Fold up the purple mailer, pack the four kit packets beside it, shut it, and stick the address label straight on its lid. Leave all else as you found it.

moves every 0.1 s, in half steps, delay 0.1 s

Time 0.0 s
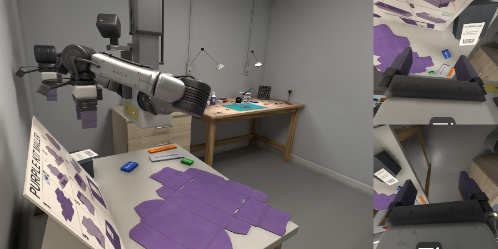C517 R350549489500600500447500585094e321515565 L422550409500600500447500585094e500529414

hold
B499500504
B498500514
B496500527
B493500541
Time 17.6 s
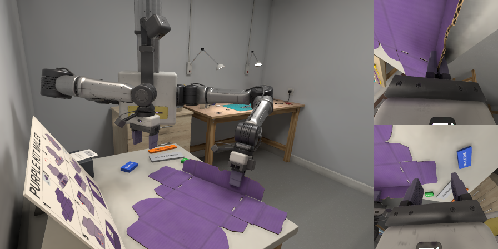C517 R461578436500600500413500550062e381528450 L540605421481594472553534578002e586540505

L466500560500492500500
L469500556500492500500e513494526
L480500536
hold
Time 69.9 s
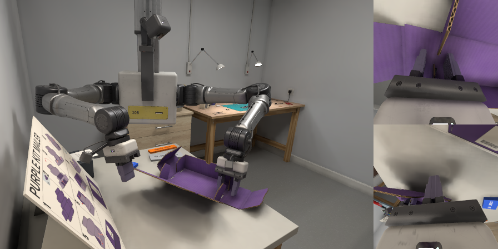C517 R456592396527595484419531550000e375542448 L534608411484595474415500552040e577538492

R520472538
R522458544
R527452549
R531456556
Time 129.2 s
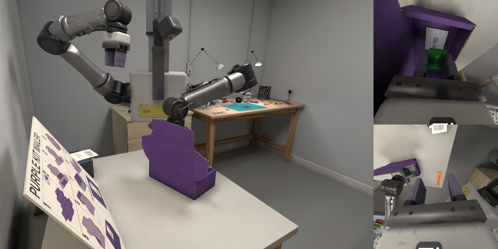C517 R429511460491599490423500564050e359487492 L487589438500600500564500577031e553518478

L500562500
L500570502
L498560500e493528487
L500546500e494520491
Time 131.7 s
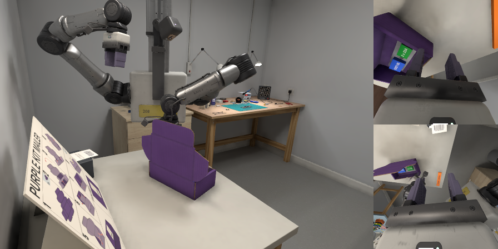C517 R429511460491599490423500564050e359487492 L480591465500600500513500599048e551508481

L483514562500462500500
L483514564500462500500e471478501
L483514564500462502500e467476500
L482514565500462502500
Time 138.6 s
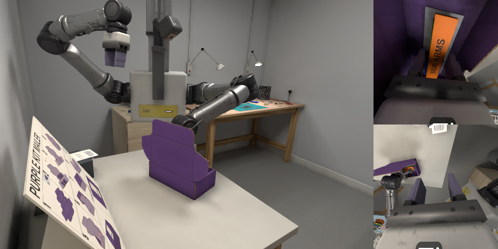C517 R429511460491599490423500564050e359487492 L495603431500600500564500577044e557528476

hold
hold
R509516496500484500476 L500458500
R520532489500470500500 L501416498
R525542483498464500500 L513396488e509452520
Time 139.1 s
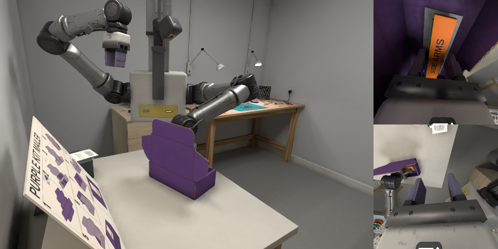C517 R430513460492599489419500558050e360489490 L495598431500600500564500577044e558524478

R525542485498462500500 L527406478502500501500e511460520
R523542486498462500500 L541418467503500505500e517474518
R523540486498462500500 L553430457504500507500e518488514
R523540486500462500500 L561438449504500509500e515496511
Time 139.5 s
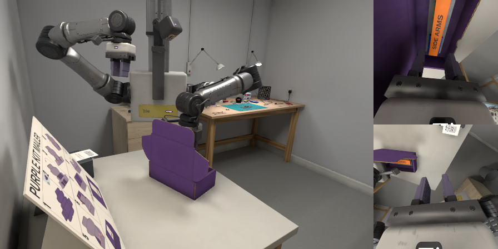C517 R435522456495599486406500534026e361493484 L502579426497600501564501577044e561518481

R523540486500464500500 L561440447506500509482
R523540486498464500500 L557442440506500509500
R523540486498462500500 L547444432504500509500
R523540486498464500500e511520479 L523456422504500509500
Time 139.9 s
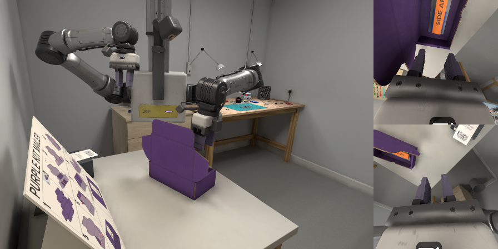C517 R440530453499599484400500507026e363499479 L514566414491599506564501577044e560519480

R523540486498464500500e512518481 L501470417504500507500
R523540486499464502500 L487498427503500505500
R521542484500464502500 L484522446501500504500
R523540486500464500500 L491524471
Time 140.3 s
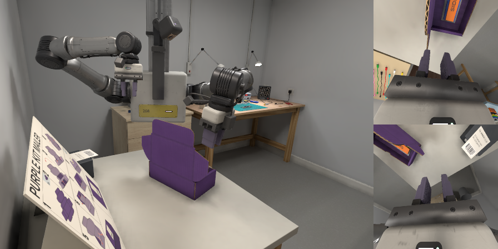C517 R445539450502599484402498481026e366504475 L515562398485598509564503577026e543524472

R523540486498462500500
R525540485498462500500 L500502498
R525542485498462500500
R523540486498464500500
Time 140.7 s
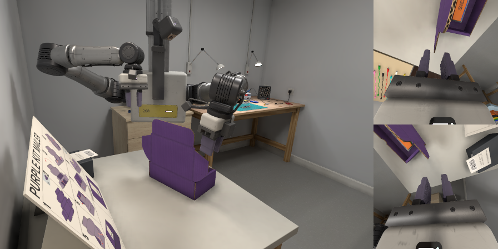C517 R450547447506599484411498455026e368510470 L514564396485598509564503577026e541526471

R523540486500464500500e513524484
R523540486500464500500
R523542486498464500500
R518546489498472500500
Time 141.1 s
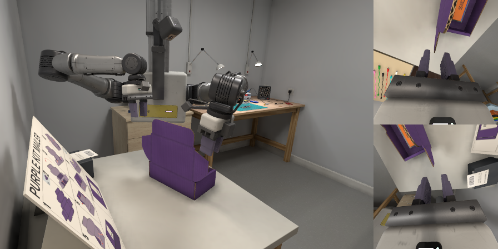C517 R455555445509599485424497435026e370514467 L514564396485598509564503577026e541526471

R513552493500480500500
R505536497500490500500
R502514500
hold
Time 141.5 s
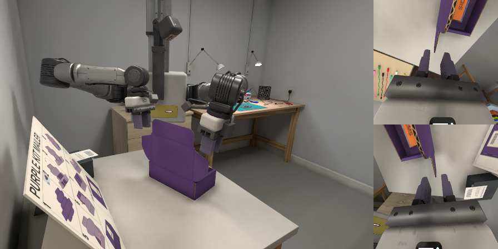C517 R458564443511598486435497424026e372520464 L514564396485598509564503577026e541526471

R500500500500500500500
R500504500 L500504500
R501526498500504500500 L494526501502498500500
R505552495502508500500 L489552505
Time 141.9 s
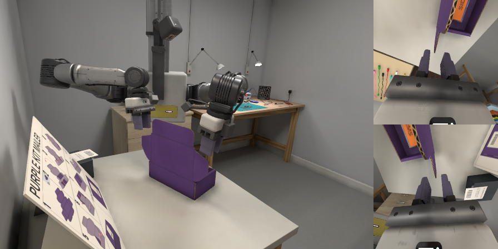C517 R458566443511598486434497425026e372521464 L514566396485598509563503577026e541526471

R507560494 L487560507e515518500
R507550494 L491552506500498500500e513512501
R503530495 L496528501
hold
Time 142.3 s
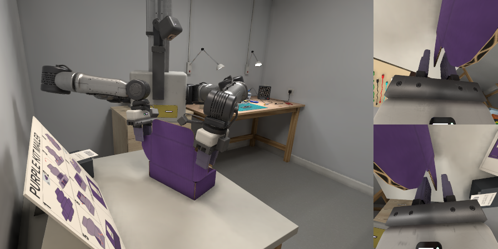C517 R459576441511599487432498426026e373527462 L512576397485598509562502578026e544530471

L500500500
R500498500500500500474 L500500500500500500474
hold
hold
hold
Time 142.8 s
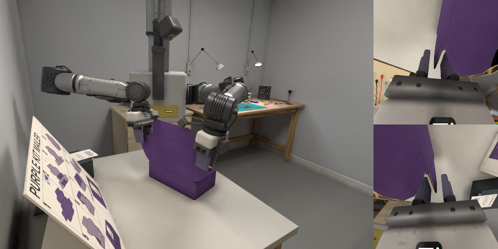C517 R459576441511599487432498426019e373527462 L512576397485598509562502578025e544530471

hold
hold
hold
hold
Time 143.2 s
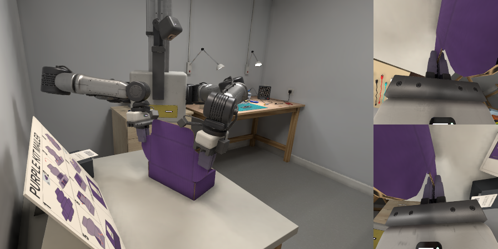C517 R459576441511599487432498426002e373527462 L512576397485598509562502578002e544530471

hold
hold
R505500505496516501500 L503500505499486502500
R509502510494530501500e516482500 L507500513497470503500
R513502511494536501500e523476500 L510502516497464505500
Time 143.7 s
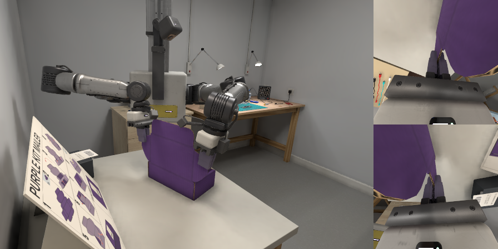C517 R460576442509598484425496434002e375525462 L512576398483598506554504584002e548529472

R513502509494536501500e522482498 L510502514499464504500
R513502509494536501500 L508502514499464504500
R513502509494536501500 L506502515499462504500
R515502509492536502500 L506502515498462507500
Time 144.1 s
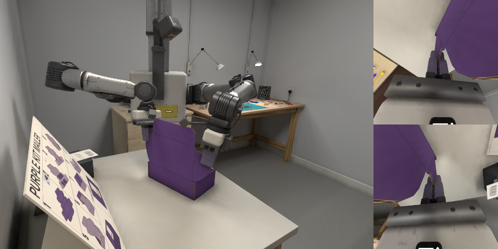C517 R462577444503598479411493456002e380522461 L514577401479598500530507595002e557527476

R514502507492536500500 L504502515498464507500
R514502507494536500500 L504502515500464506500e527486518
R514502505494536500500 L504504515500464506500e525484518
R514504505492536500500 L502504516500464506500
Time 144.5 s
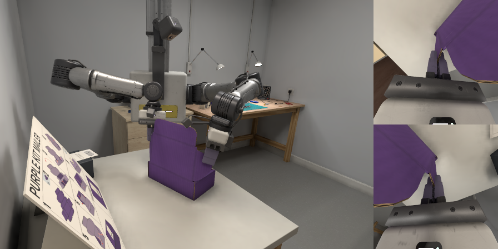C517 R465577446496597475402491481002e386520461 L515577404475596492504509599002e563524480

R515504502492536500500 L502504516500464506500
R515502502494536500500 L500502515501462506500
R515502500495534497500 L500502515505462503500
R512500499497534497500 L497502513505464503500
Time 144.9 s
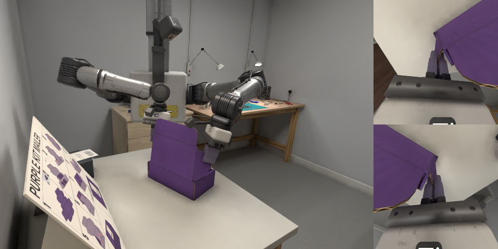C517 R468578446490596472401492507002e392519460 L515578407474595485477509597002e568522484

R512500497497536497500e525492502 L495502514505464503500e502480510
R512500497497536497500 L495502512505464503500e501478510
R512502497495536497500 L495502512505464503500e500480508
R512502497495534497500 L493502512503464503500e500480508
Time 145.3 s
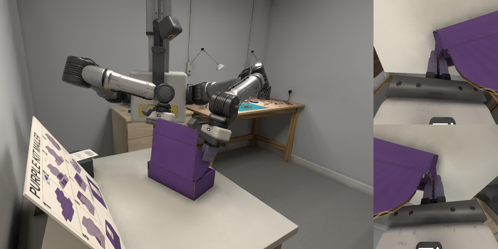C517 R470578446486595473405495529002e396518460 L514578409476595482455506589002e568519485

R511500495495534497500 L493502512503464503500
R511500495497536497500 L492500510505464503500
R511500495497536497500 L492500510505464503500
R511500493497536497500 L490500511505464503500
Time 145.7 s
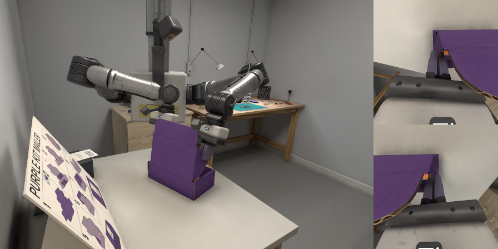C517 R473578445482595476417498556002e401518460 L512578412479595477431502572002e568515487

R511500493496532499500 L492502508503466505500
R508504498490520502500 L498506509498478507500e515506509
R507508504486508510500 L504508509488492511500e533520514
R509514510478502518500 L509514512482500517500
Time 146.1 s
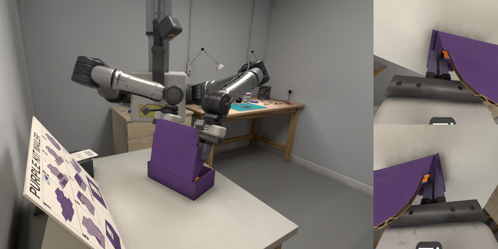C517 R475579444476593473427501568002e406517461 L511579414478593471420499560002e571515489

R512518513473500523500 L512518513474500521500
R512520515472500526500 L512522513473500523500
R510522514472500526500 L510524514473500523500e554542534
R509522510469500524500 L509524512473500523500e554554534
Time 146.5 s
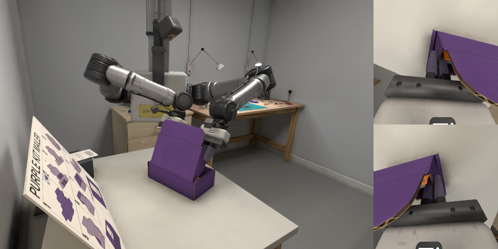C517 R477583447462581455426502568002e419515463 L514583416463580453420498560002e582521496

R507522511469500524500 L509526510473500523500
R506522509471500524500 L507526511475500523500
R506520507474500521500 L506524509476500521500
R503514503485500514500 L503516505487500512500
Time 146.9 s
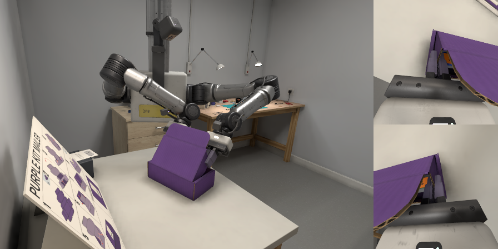C517 R479587448451565442426504567002e430515466 L515587418452564440420497560002e589529501

R500506502493500506500
hold
L498502500502502500500
hold
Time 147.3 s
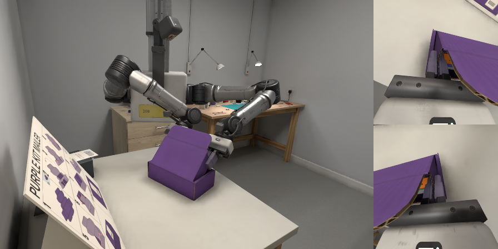C517 R479588449449561439425504567002e434516467 L515588418450560438421497561002e592534503

hold
L498502500502500500515
hold
hold
hold
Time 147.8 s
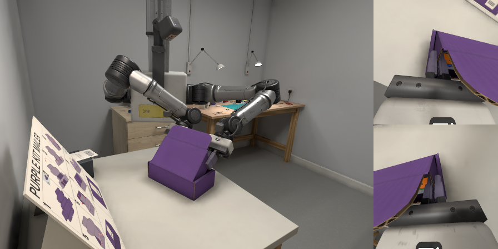C517 R479588449449561439425504567002e434516467 L515588418450560438421497561002e592534503

hold
hold
L505494505
L521474526
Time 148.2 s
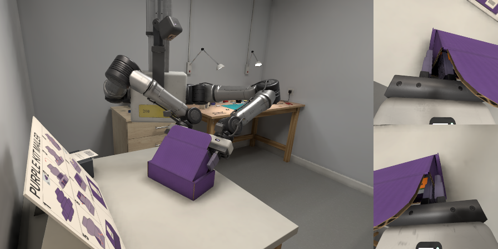C517 R479588449449560439426504567002e434516467 L515588419450560438421497561017e592534503

L542452549
L548436560509500494500e539480571
L542432559517502485483e531476564
L516432554522504480500
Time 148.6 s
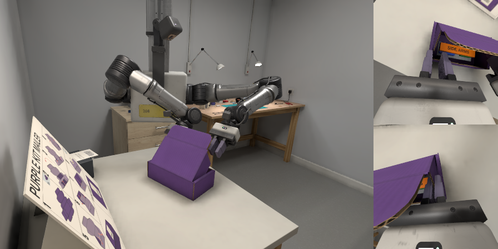C517 R479588449448560439426504567002e434516467 L524576430453566442421497561017e599529517

L490438550525502477500
L458444544529502476500
L433452538529502476500
L423462530527502477500e437424446
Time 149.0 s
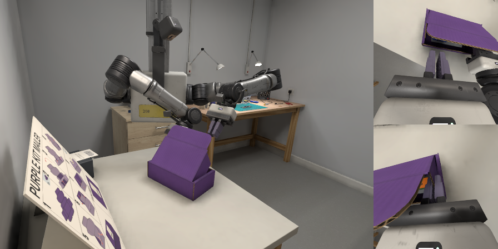C517 R479588449448560439426504567002e434516467 L518564439464583456421498562000e594518514

L425472521523502478500e430430446
L438486508520502482500e433448447
R500500500 L450500496515502486500
L471510493508500492500
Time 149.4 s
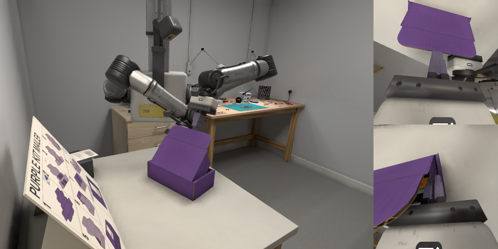C517 R479588449448560439426503567002e434516467 L504561441476592469422500562000e581506503

L488516495503500497500
hold
hold
hold
